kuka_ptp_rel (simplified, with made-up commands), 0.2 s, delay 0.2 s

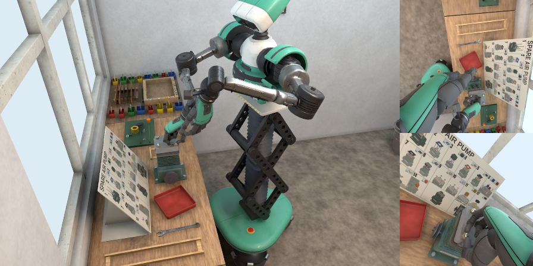R joints 79 -1 -94 78 43 -92 103, 486 109 192, 0 0 -100, 93 -36 0, 2, tips 13 34 106, 20 58 109, 7 45 63, -10 42 56, -22 42 51. L joints 95 71 -72 90 -69 91 -49, 501 302 450, 32 -85 -41, 8 -41 91, 10, tips 69 -88 87, 29 -109 120, 5 -116 127, -18 -110 121, -41 -93 104. Torso joints 382. Base. Camera 838 1257 1057, -31 -77 -56, -91 40 -4

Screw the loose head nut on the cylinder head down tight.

R: PTP_REL {A1 1.55, A2 5.64, A3 -1.07, A4 3.54, A5 3.74, A6 13.59, A7 -17.58}
R: GRIP(11.8)
R: SET_thumb({thumb_x 1.7, thumb_y -3.7, thumb_z -0.1})
R: SET_index({index_x -1.0, index_y 5.7, index_z -1.0})
R: SET_middle({middle_x 0.0, middle_y -0.3, middle_z 3.9})
R: SET_ring({ring_x 0.1, ring_y -0.4, ring_z 3.1})
R: SET_little({little_x 0.2, little_y -2.0, little_z 2.0})
L: PTP_REL {A1 0.07, A2 0.02, A3 0.06, A4 -0.18, A5 0.07, A6 0.14, A7 -0.13}
L: GRIP(9.7)
SET_torso({t1 -1.0})
